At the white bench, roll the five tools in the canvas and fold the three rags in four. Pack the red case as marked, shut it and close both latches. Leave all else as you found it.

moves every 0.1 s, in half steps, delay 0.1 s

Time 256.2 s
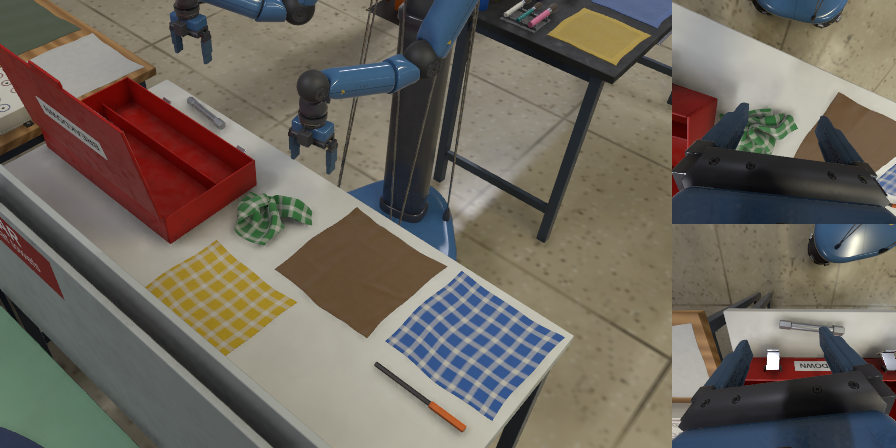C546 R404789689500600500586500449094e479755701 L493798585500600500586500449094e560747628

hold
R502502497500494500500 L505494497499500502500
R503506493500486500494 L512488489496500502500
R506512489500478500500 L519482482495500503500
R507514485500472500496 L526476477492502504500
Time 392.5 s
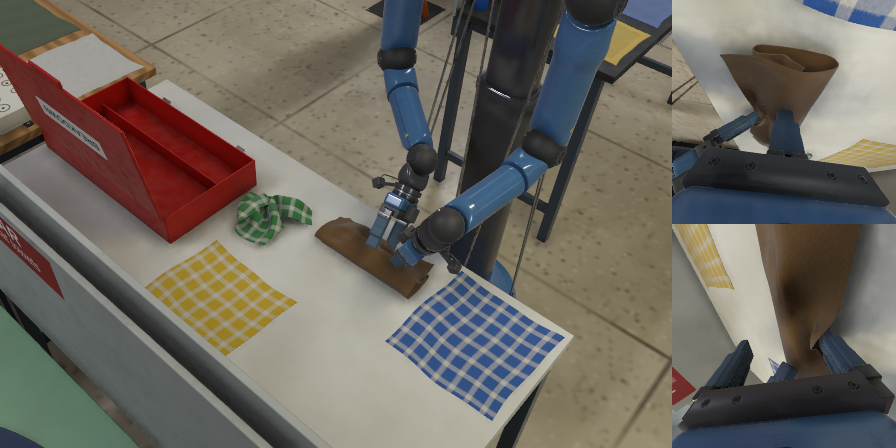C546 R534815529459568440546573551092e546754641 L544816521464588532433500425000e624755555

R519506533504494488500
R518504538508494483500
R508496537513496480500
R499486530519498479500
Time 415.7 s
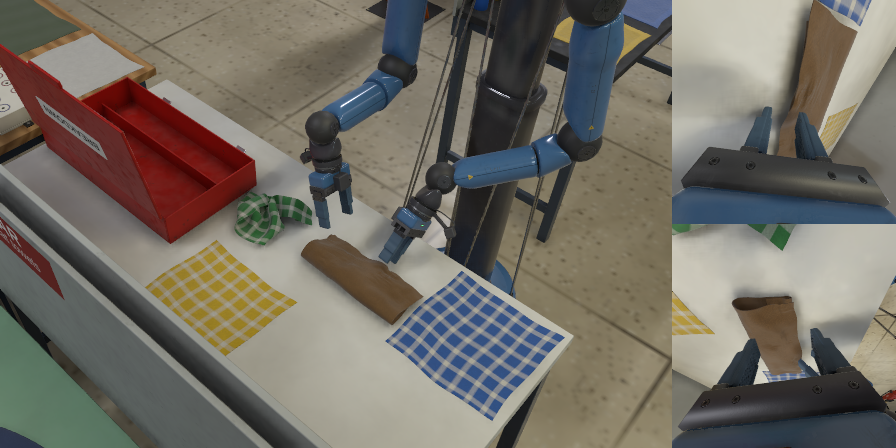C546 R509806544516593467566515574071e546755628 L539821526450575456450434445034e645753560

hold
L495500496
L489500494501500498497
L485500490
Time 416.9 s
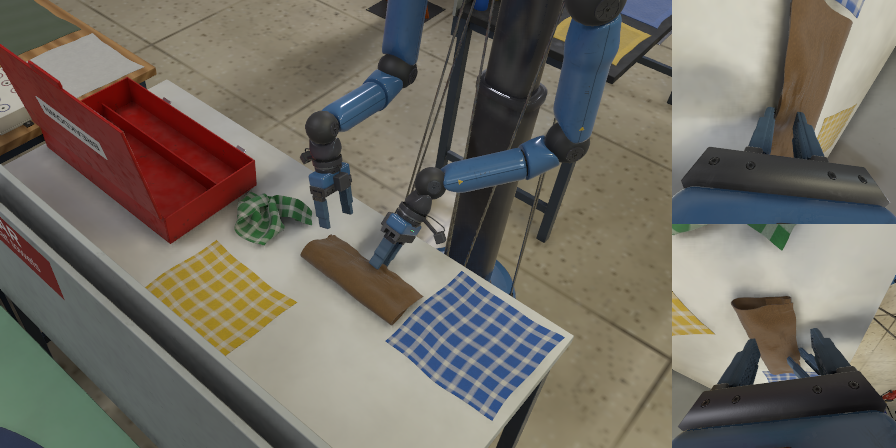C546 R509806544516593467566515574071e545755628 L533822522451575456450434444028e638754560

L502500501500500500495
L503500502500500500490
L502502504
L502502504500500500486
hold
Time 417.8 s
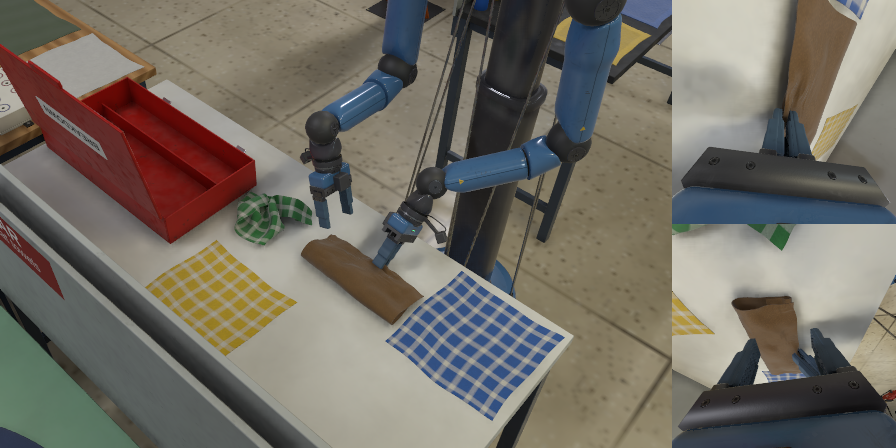C546 R509806544516593467566515574071e545755628 L534822523451575456450434444008e639754560

L502500504
L503502502
L503502502
hold
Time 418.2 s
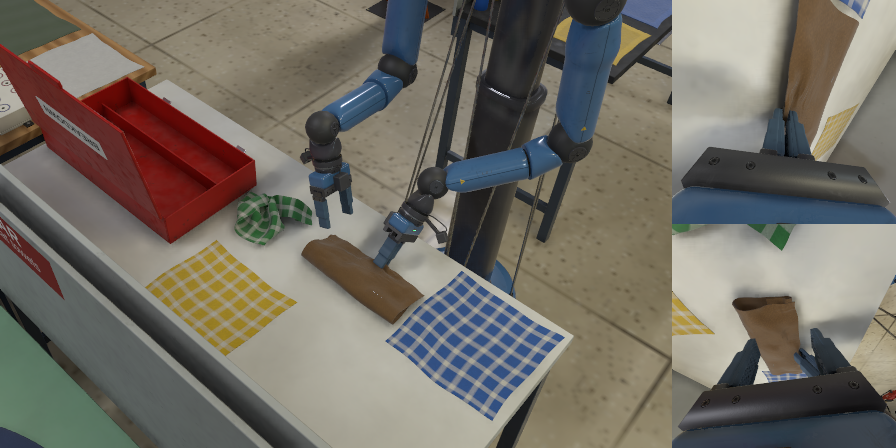C546 R509806544516593467566515574071e545755628 L535823523450575457449434444008e639754560

hold
L500500500
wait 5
L498490499501500498500
L498480499502498497500
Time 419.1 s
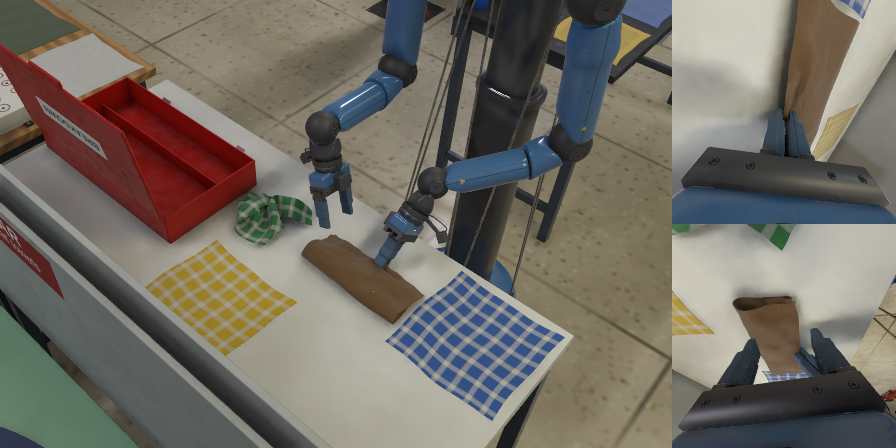C546 R509806544516593467566515574071e545755628 L535823524450575457449434444008e639754560

L497472498504498495500
L495468496505498494500
L493466492506496492500
L492468491506496489500
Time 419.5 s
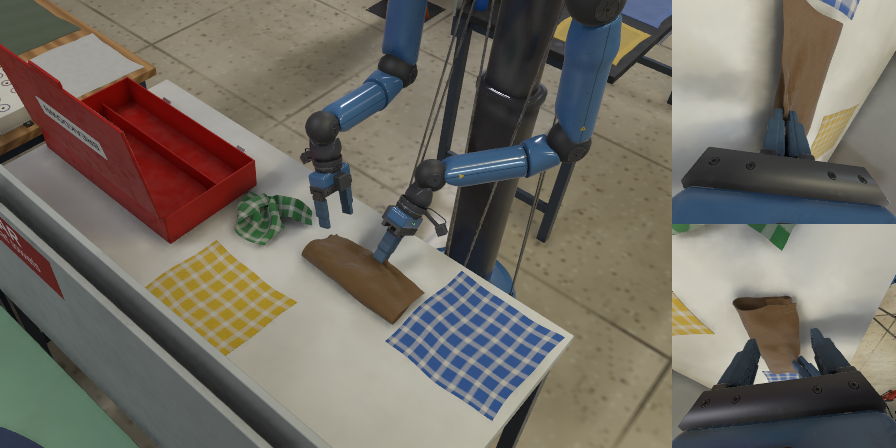C546 R509806544516593467566515574071e545755628 L534816523454579458448438441008e639754560

L489470488507498488500
L486472486510500488500
L486474486511498486500
L486474486511498486500
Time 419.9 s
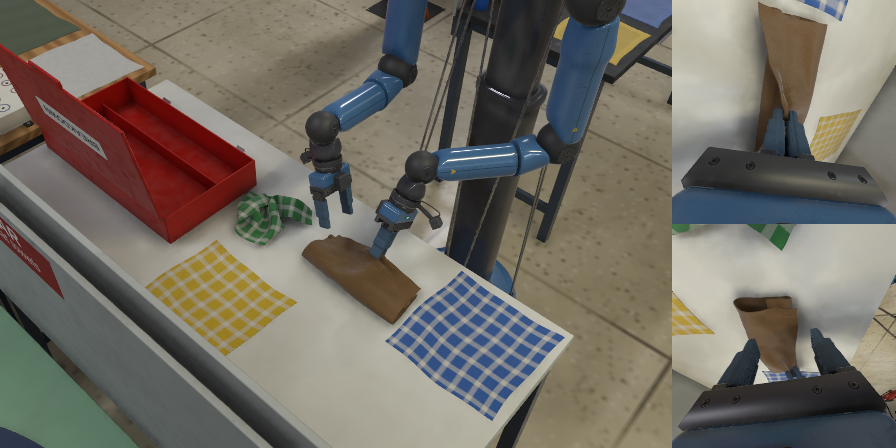C546 R509806544516593467566515574071e545755628 L531810520462585463443448437008e632755559

L487474487510498488500
L489476488509498489500
L490482490507498491500
L493486492506498492500
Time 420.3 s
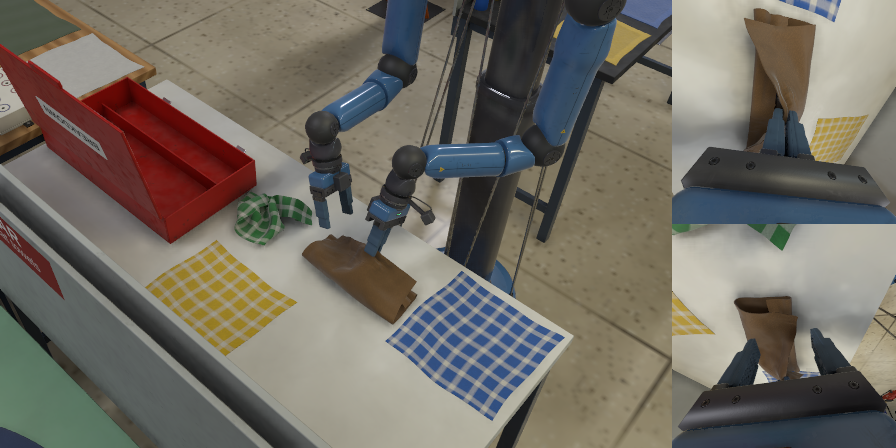C546 R509806544516593467566515574071e545755628 L529804517471591469440458432008e623755557

L495492496
hold
hold
hold
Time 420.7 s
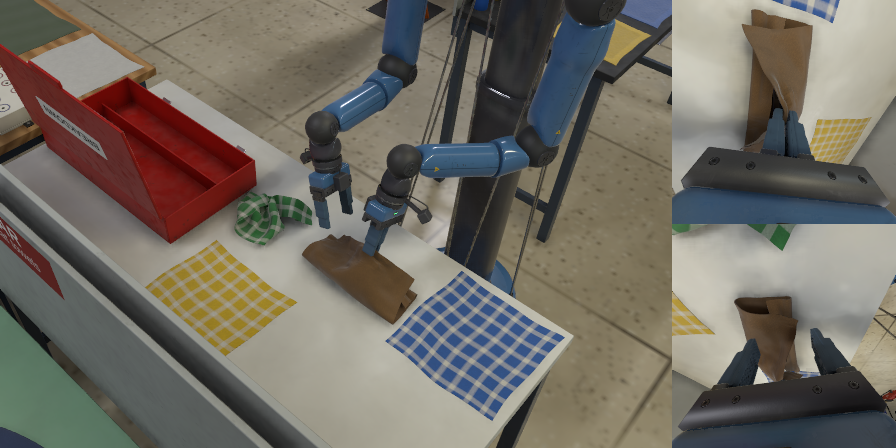C546 R509806544516593467566514574071e545755628 L528803516474592471439461431008e620755556

hold
hold
R501498498502500501500 L493494492502500497500
R502496497502502501503 L485490483505502494500
R502494494503502502500 L477484477507502491500
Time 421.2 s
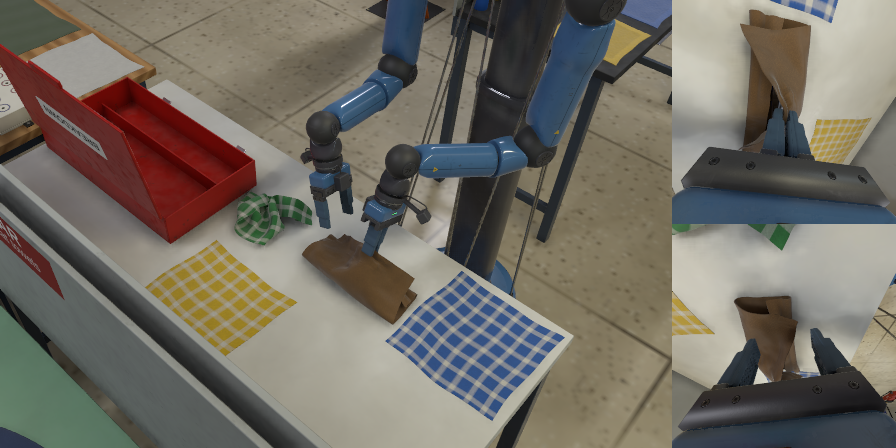C546 R509805544516593468566514574071e545755628 L527802515475593472439463431008e618755556

R503492493505500504506 L474482474512500489500
R505492491503500502500 L472482470512500489500
R505494491503500502503 L471484472512500489500
R503492493503500502500 L471492472513500487500
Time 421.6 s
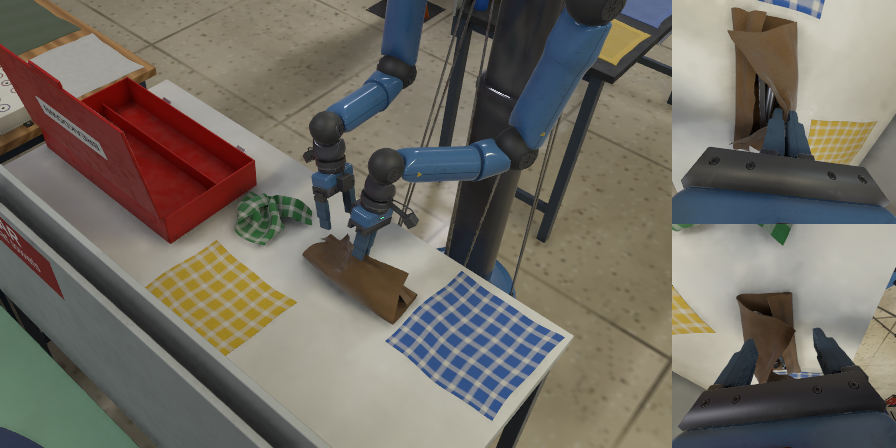C546 R510804542514594470566514574080e545755627 L521799509483596480435474428008e607752551

R503492493504502501503 L470498471513500487500
R505492494506502502500 L471500469514500488500
R505492494505500504503 L471502469516500487500
R505492491503500502500 L471506469513500487500
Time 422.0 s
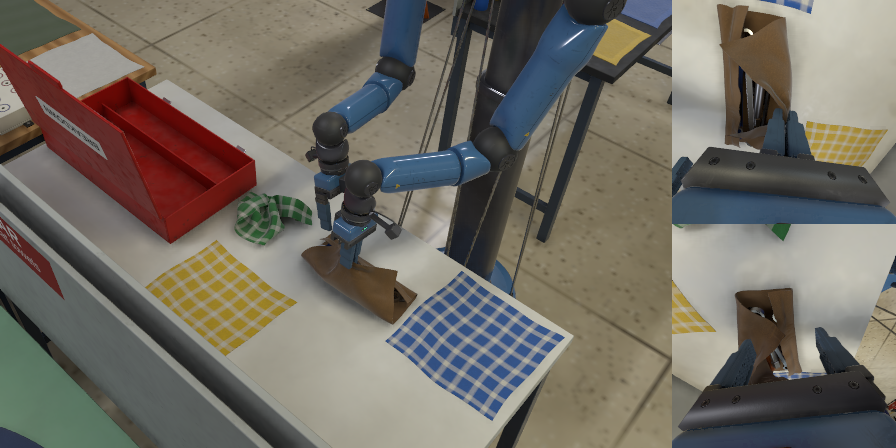C546 R511802541512596473566512574086e544755625 L514799503492599491434488426008e593747543

R505492491503500502503 L472508470512500489500
R505492494505500504500 L473514473510500490500
R505492494506502502503 L473518473509500492500
R505494494 L474518474509500492500
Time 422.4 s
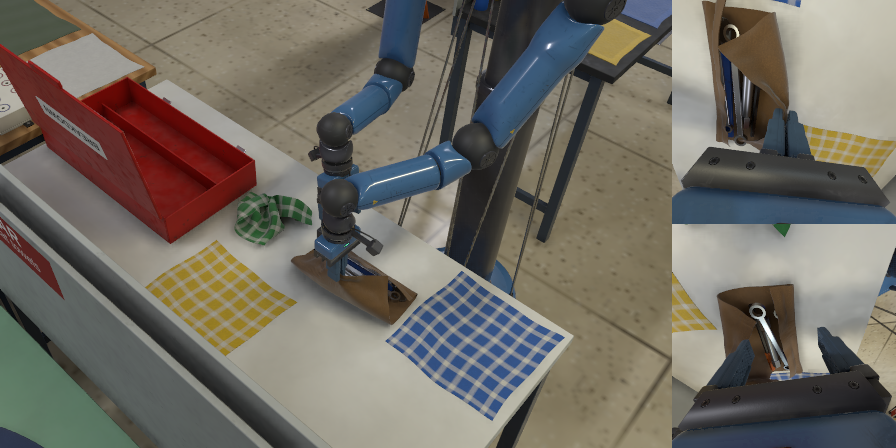C546 R512801539509597477566512574092e543755623 L508801496501600500433501426008e579738534

R505494494503500502500 L476516476508500493500
R502494494503500502500 L481514479507500495500
R501496496 L488512486505500497500
R501498498 L495506493502500497500
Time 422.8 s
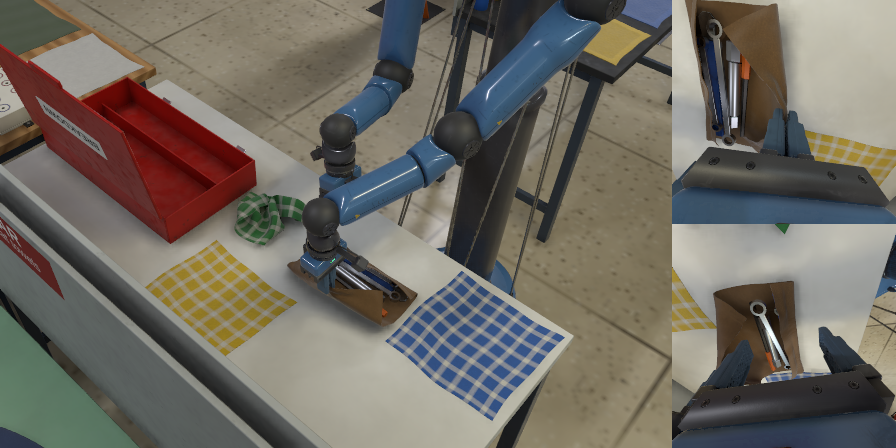C546 R512799537508597479567511574093e542754621 L503805491506600506433509426008e567724525

hold
hold
hold
hold
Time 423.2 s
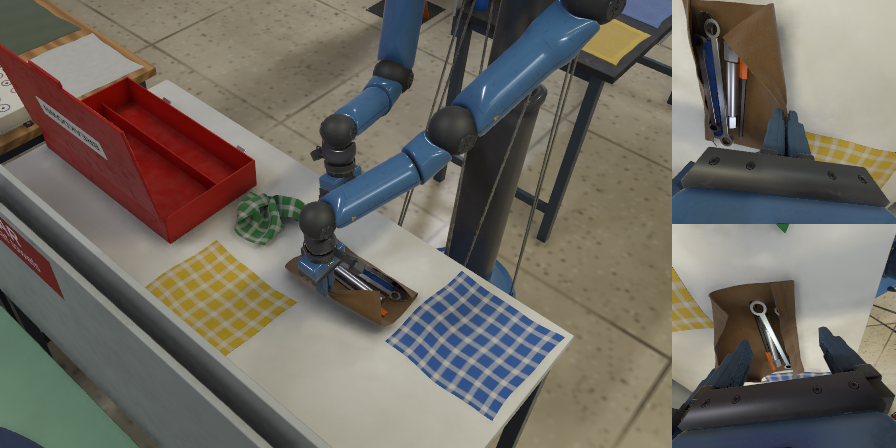C546 R512799537508597479567511574093e542754621 L503806490507600507433510426008e564719523

hold
hold
hold
hold
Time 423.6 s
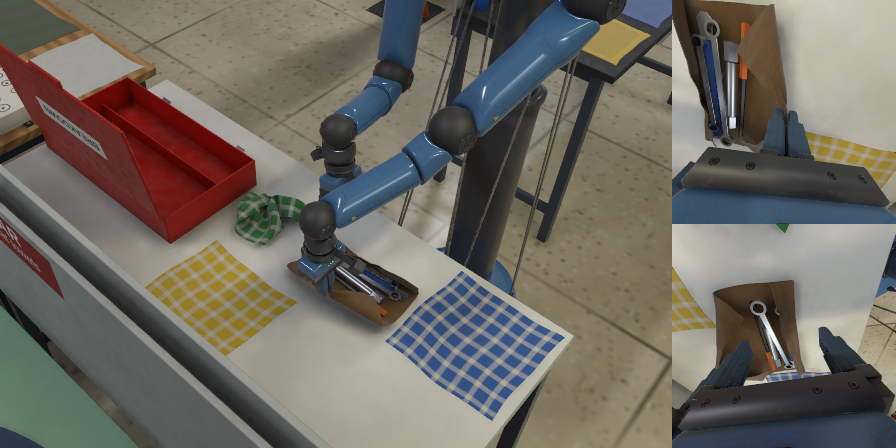C546 R512799537508597479567510574093e542754621 L503806490507600507433510426008e564719523

hold
hold
hold
hold
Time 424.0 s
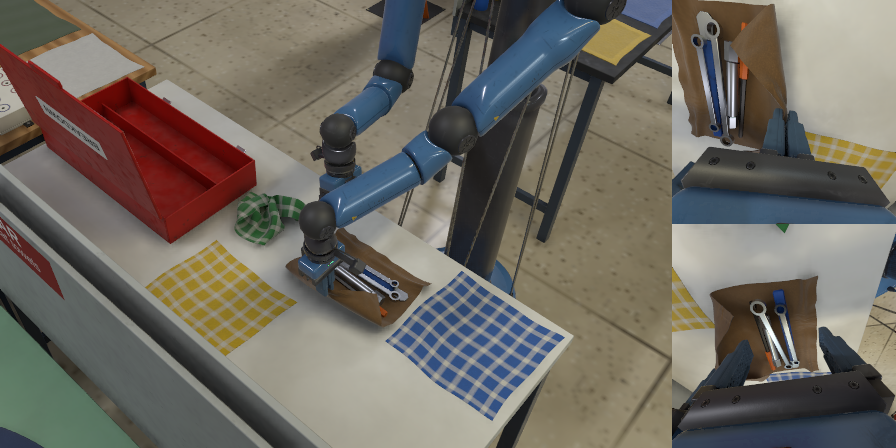C546 R512799537508597479567510574093e542754621 L503806491507600507433510426008e564719523

hold
hold
hold
hold
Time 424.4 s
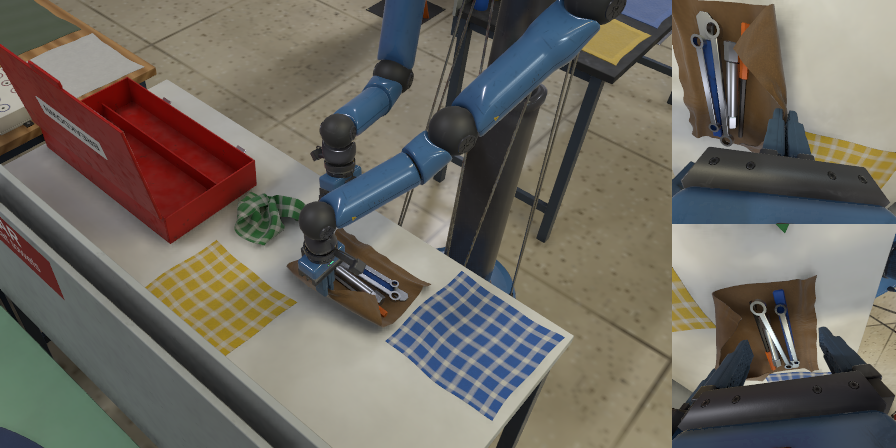C546 R512799537508597479567510574093e542754621 L503806490507600507433510426008e564719523

hold
hold
hold
hold
